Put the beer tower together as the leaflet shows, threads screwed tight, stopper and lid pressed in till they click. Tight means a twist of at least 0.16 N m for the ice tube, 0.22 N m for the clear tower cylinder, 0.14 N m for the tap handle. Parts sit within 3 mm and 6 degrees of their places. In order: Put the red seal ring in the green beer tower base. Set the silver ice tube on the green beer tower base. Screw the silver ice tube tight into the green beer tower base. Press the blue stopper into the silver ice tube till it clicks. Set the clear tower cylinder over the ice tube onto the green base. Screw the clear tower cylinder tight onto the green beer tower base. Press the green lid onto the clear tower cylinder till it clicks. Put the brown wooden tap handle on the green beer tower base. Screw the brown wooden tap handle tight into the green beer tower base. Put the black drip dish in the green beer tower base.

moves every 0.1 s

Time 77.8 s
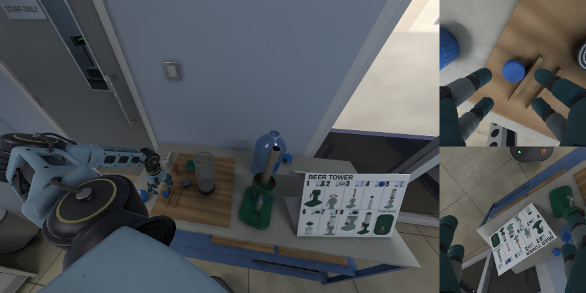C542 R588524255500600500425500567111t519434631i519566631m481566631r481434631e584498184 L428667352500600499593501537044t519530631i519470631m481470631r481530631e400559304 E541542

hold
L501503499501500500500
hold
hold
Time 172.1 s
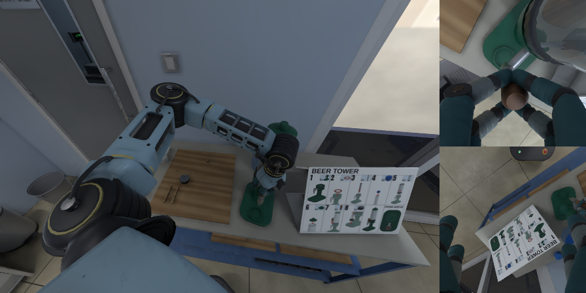C541 R588524255500600500425500567111t519434631i519566631m481566631r481434631e584498184 L542617322506599516590488542000t519507629i519493630m481494629r481507629e469547339 E541542

L500499500496439491500i500490502m500490502
L499499499496432490500m500492501r500506501e501502500
L499499499497430490500i500497500m500497500
L499500499497430490500t500495500i500505500m500505500r500496500
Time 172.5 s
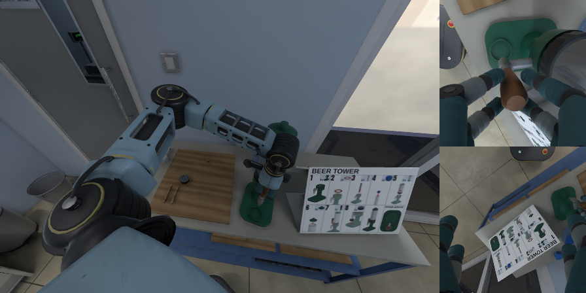C541 R588524255500600500425500567111t519434631i519566631m481566631r481434631e584498184 L542617322505599515535484592016t519516631i519484631m481483631r481516631e469547339 E541542

L499500499496430490500m500505500r500496500
L499500500496430489500t500495500r500496500e501504500
L499499500496430489500t500495500i500505500m500505500r500496500
L499499500496434490500t500495500i500505500m500505500r500496500
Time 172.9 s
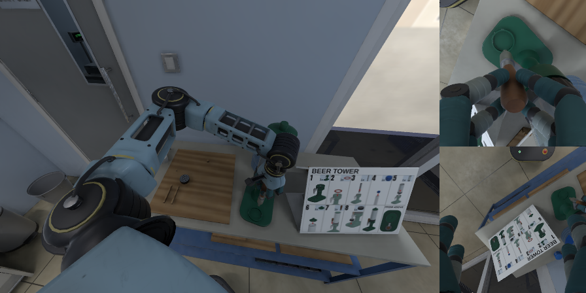C541 R588524255500600500425500567111t519434631i519566631m481566631r481434631e584498184 L542618322505599515455489588005t519510631i519489631m481488631r481512631e469549339 E541542

L499499499497453493500t500495500i500505500m500505500r500496500
L500500499498474496500t500500499i500499500m500501500r500496500
Lt500501500i500498500m500499500r500496501
L500500499500500500500r500495501
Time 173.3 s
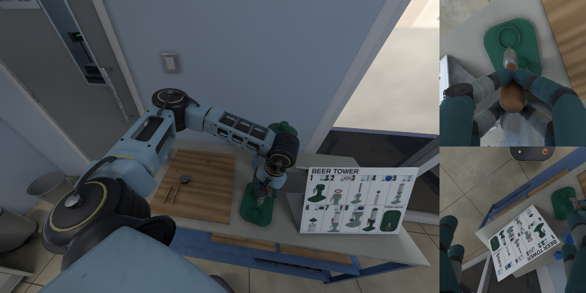C541 R588525255500600500425500567111t519434631i519566631m481566631r481434631e584498184 L542618322505599514422495562001t519508631i519491631m481491631r481508631e469550339 E541542

L499500499501518503500t500489496i500515494m500515494r500488494
L499500499502536505500t500480490i500528484m500528484r500475484e502495499
L499499499503550507500t500475485i500536475m500535475r500468474
L499499499504555508500m500533476r500468475
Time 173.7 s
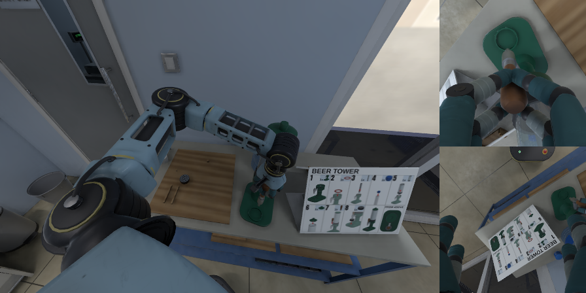C541 R588524255500600500425500567111t519434631i519566631m481566631r481434631e584498184 L542618322505599514446491584000t519504630i519494630m481495630r481505630e469549339 E541542

L499499500504556508500i500534475r500469476
L499499500503553508500t499481489i500531479m500529480r500472480
L499499500502537506500t499489493i500522486m500520487r500481487
L499500500501516503500t499500499i500507496m500505497r500495496
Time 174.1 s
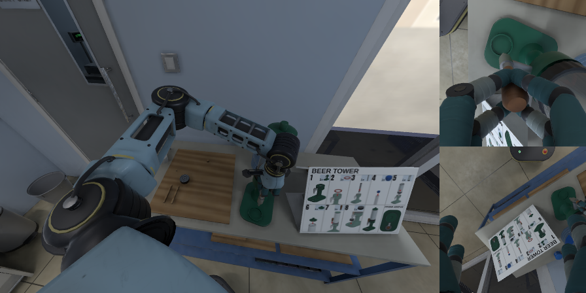C541 R588524255500600500425500567111t519434631i519566631m481566631r481434631e584498184 L542617322505599515504485599000t519503630i519494631m481495630r481505630e469548339 E541542

L500500500500489498500t499513501i500491500m500489501r500510500
L499500500499467495500t500509502i500493501m500491502r500507501e501501500
L499500500498453493500t500520501i500481501m500480501r500518501
L499499499497449493500t500516501i500479501m500482501r500517501
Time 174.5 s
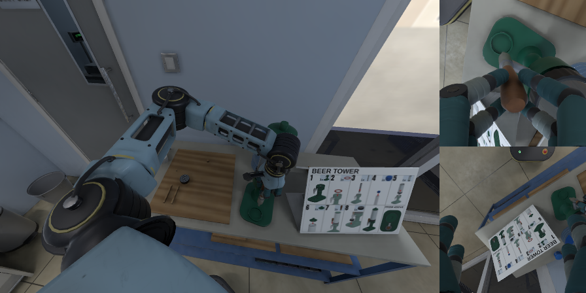C541 R588524255500600500425500567111t519434631i519566631m481566631r481434631e584498184 L542618322504599515478486597013t519515631i519486631m481486631r481514631e469549339 E541542

L497499496494454495500t500512500i500486500m500487500r500513500
L494499493490462498500t500504500i500494500m500494500e498502500
L492500491488468501500r500502500
L491500491488472503500i500501500
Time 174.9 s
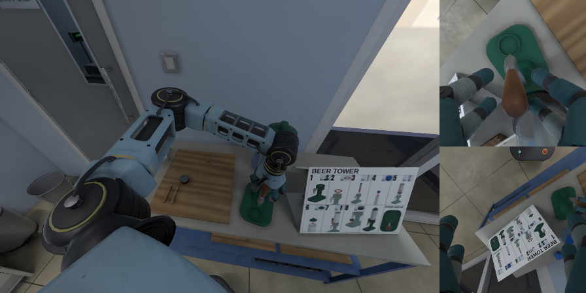C541 R588524255500600500425500567111t519434631i519566631m481566631r481434631e584498184 L541617320502600508434495575038t519527631i519473631m481473631r481526631e468549339 E541542

L494499493491481502500
L496499496495490501500
hold
hold
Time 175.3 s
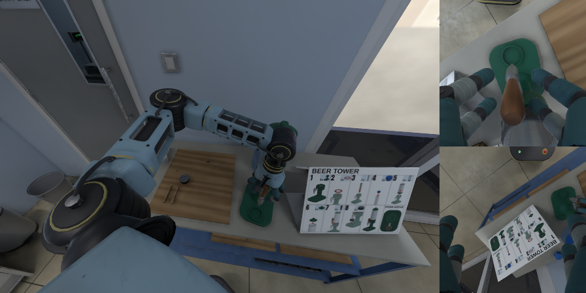C541 R588524255500600500425500567111t519434631i519566631m481566631r481434631e584498184 L539617318499600500422499563037t519527631i519473631m481473631r481527631e467550339 E541542

hold
Lt500488500i500512500m500512500r500488500
L500500499
L500500499500501500500t500487500i500513500m500512500r500488500
Lt500498499i500504499m500504499r500496499
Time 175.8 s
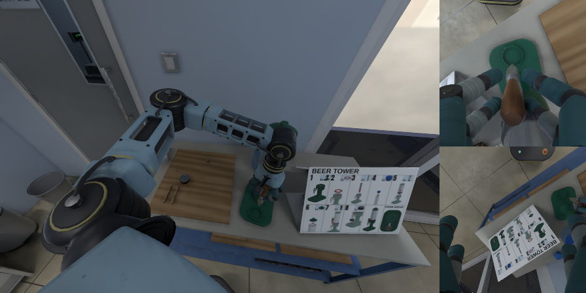C541 R588524255500600500425500567111t519434631i519566631m481566631r481434631e584498184 L539617318499600500422499563019t519517631i519482631m481480632r481520632e467550340 E541542

Lt500493496i500512494m500515493r500485493
L499500499500501500500t500486492i500523487m500528486r500472486
L499501499t500481489i500529481m500535479r500464479
L499501499500502500500t500486492i500521486
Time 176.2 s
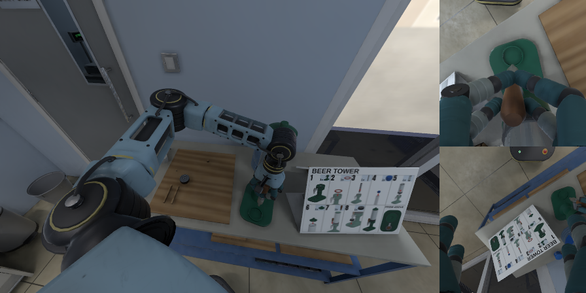C542 R588524255500600500425500567111t519434631i519566631m481566631r481434631e584498184 L539617318499600500423499564000t519507627i519496625m481482631r481519631e467550339 E541542

L499501500500506500500t500489494i500517489
L498501500500511500500t500489494
L497501501500515500500
L497500501500517500500
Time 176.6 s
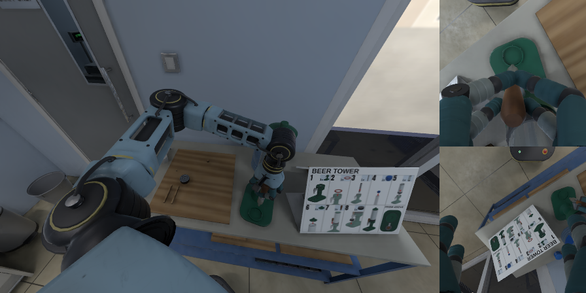C541 R588524255500600500425500567111t519434631i519566631m481566631r481434631e584498184 L539618319499600500430499571000t519507626i519497625m481483631r481519631e467551340 E541542

L497500501500517500500
L498500501500517500500
L498500501500514500500
L498500501500511500500
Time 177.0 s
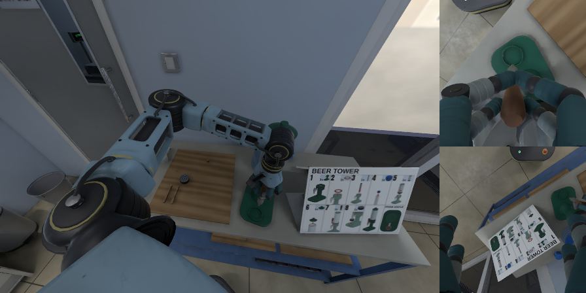C541 R588524255500600500425500567111t519434631i519566631m481566631r481434631e584498184 L538618319499600500445499583000t519507626i519497625m481483631r481519631e466551340 E541542

L499500500500508500500
L499500500500507500500
L499500500500506500500
L499500500500506500500
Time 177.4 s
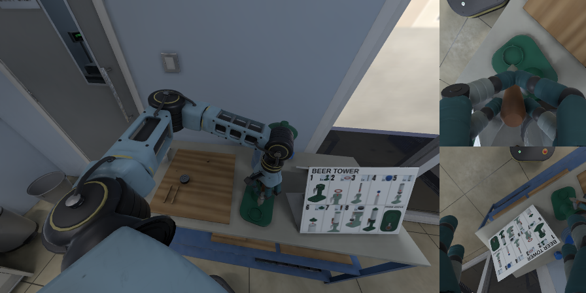C541 R588524255500600500425500567111t519434631i519566631m481566631r481434631e584498184 L538618320499600500451499587000t519507626i519497625m481483631r481519631e466551340 E541542

L499500500500506500500
L499500500500506500500
L499500500500507500500
L499500500500507500500
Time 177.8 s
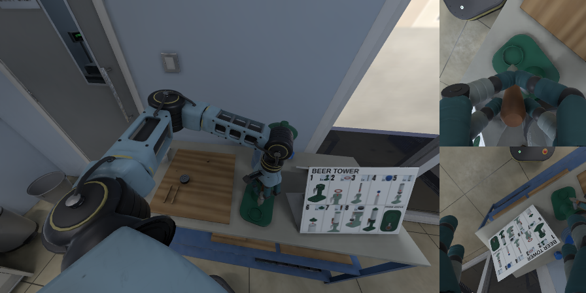C541 R588524255500600500425500567111t519434631i519566631m481566631r481434631e584498184 L538618320499600500457499590000t519507626i519497625m481483631r481519631e466551340 E541542

L499500500500507500500
L499500500500507500500
L499499499500500500500
hold
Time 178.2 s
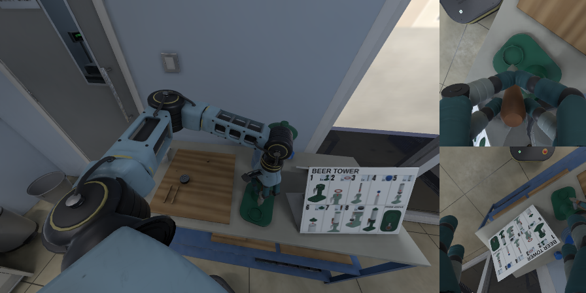C541 R588524255500600500425500567111t519434631i519566631m481566631r481434631e584498184 L538618320499600500462500593000t519507626i519497625m481483631r481519631e466551340 E541542

hold
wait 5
L499499499500500500500t500490495i500516490m500533481r500466481
L499497499t500499499i500504497m500521490r500478490
L499486499t500514503i500485504m500500498r500499498
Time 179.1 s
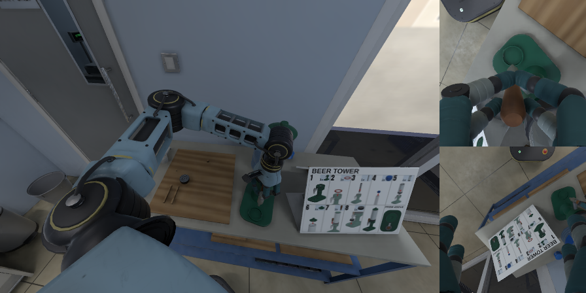C542 R588524255500600500425500567111t519434631i519566631m481566631r481434631e583498184 L538617320499600500460500592000t519507627i519497625m481482631r481519631e465551340 E541542

L499475499t500522504i500474506m500488500r500511500
L499466499t500520504i500475506m500487500r500512500
L499468499m500487500r500513500
L500479499m500494501r500506501
